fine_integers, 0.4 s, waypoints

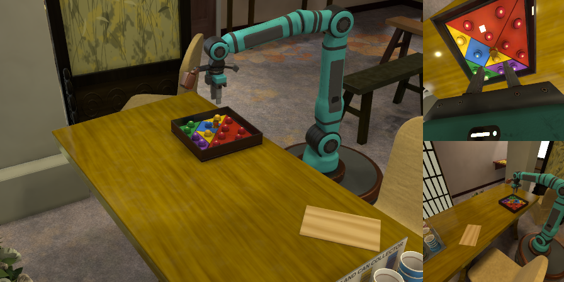R 598 -183 192, 0 0 -100, 24 97 0, 41. Base. Camera 1700 1205 1041, -53 -68 -51, -79 61 0
59776,-18323,19214,3741,31168,19,4118,0,0,0

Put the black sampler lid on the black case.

done
